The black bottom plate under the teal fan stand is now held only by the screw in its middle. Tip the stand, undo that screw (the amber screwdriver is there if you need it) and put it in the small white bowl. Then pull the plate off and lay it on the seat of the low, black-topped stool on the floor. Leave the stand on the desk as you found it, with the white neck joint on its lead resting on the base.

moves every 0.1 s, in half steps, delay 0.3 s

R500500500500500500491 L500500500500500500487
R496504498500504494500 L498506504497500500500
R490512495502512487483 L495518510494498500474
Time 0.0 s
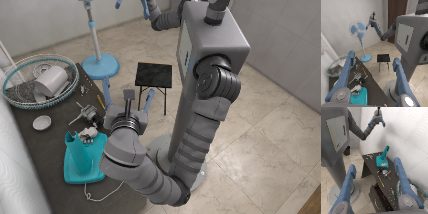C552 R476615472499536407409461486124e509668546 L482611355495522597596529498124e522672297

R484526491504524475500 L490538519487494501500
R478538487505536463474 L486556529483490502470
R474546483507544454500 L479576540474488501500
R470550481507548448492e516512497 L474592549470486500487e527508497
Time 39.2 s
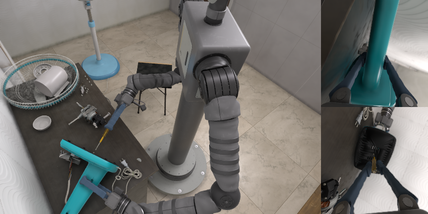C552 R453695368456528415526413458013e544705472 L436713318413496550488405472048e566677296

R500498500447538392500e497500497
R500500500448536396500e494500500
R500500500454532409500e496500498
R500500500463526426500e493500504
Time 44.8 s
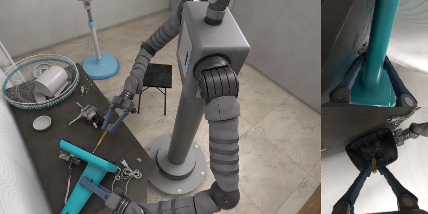C552 R452697365459524412589489456013e492686505 L435713317413496550489405472048e565677296

R499498499550464608500e421408490
R496498498550464608500
R496498498552462606500
R496498498552462606500
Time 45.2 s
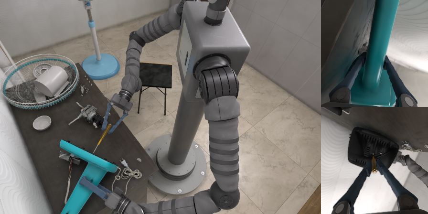C552 R452697366463527411581556484013e477671507 L435713317413496550489405472048e565677296

R497498497549462606500
R497498497549462606500e448400447
R497498497549464606500e453396438
R497498497550462608500
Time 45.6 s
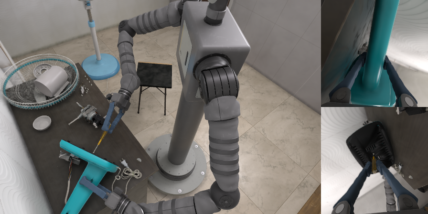C552 R452697366464532412529593522013e464653503 L435713317413496550488405472048e565677296

R497498497550462608500
R497498497552462606500
R497496497552462606500e487432434
R497498497552462606500e494466460
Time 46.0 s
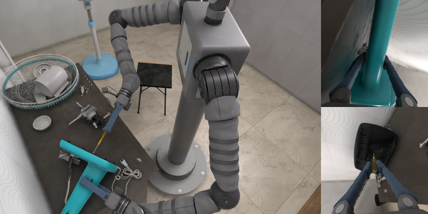C552 R452697366462535415463579549013e455635493 L436713317413496550489405472048e565677296

R497498497550462605500e498494480
R499498496550462605500e501510489
R499498496552462606500e502510490
R499498496550462608500e502516496
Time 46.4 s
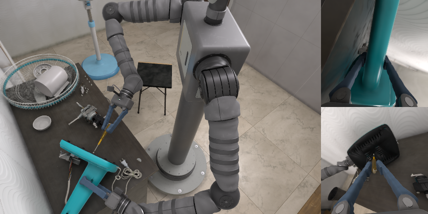C552 R451697366458536417417521551013e452623481 L436713317413496550489405472048e565677296

R499498496546464601500e503524503
R499498496533476570500e502522506
R499498496516488536500
hold
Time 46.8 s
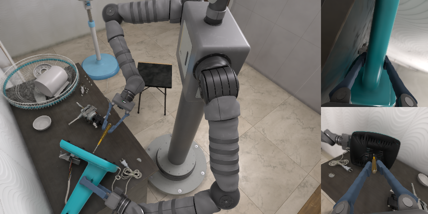C552 R451697366455534418416452526013e452624480 L436713317413496550489405472048e565677296

hold
hold
R497498497514488533500e500500494
R497498497530478564500e500508497
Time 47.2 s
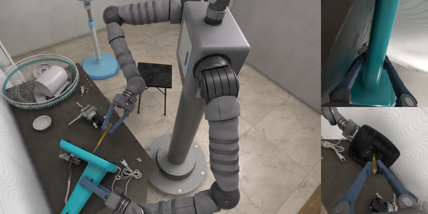C552 R451697366453532418433427509013e453627481 L436713317413496550489405472048e565677296

R497498497539470586500e503516503
R499498496543468590500e503516503
R499498496543468593500e502506496
R500498497539472586500e498486480
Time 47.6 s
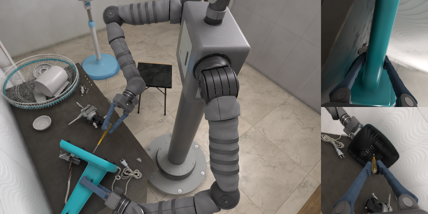C552 R451697366453531417446416499013e453627480 L436713317413496550488405472048e565677296

R500496500523484550500e498488489
R501494504502498509500e500500506
R505494509491506484500e501512523
R506494513487508479500
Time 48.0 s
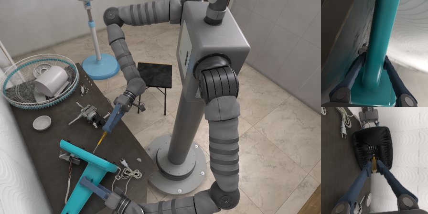C552 R452697366453528416492404472013e453628480 L436713317413496550489405472048e565677296

R506496510481512466500
R504498507475516450500
R503500503463524426500
R499500501454530409500
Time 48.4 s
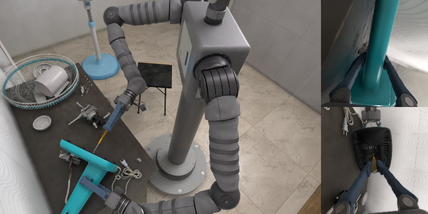C552 R452696367453527416498405470013e453628482 L436713318413496550488405472048e565677296

R499500501449536398500
R500500503447536395500
R501500501448536394500
R501500501448536394500
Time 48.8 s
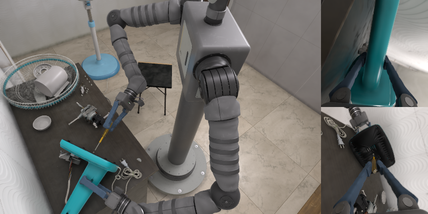C552 R453696368453529417465407488013e455637490 L436713318414496550488405472048e565677296

R500500500448538394500
R501500501447538395500
R501500501447538395500
R501500501447538395500
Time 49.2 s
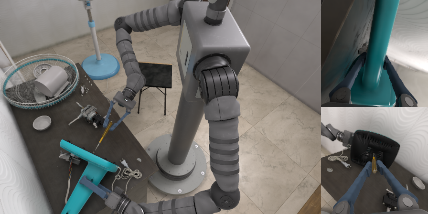C552 R453696368455534417414459530013e462650500 L436713318414496550488405472048e565677296

R500500500447536395500
R500500500448536394500
R500500500448536394500
R500498500448538394500
